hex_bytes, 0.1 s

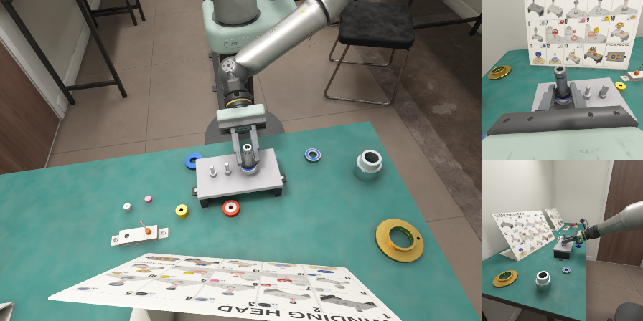R -19 546 420, 13 38 -92, -99 1 -14, 29. Base. Camera 643, -5 80 60, 100 6 0

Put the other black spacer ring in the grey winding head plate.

8008008008008008007DE800800800
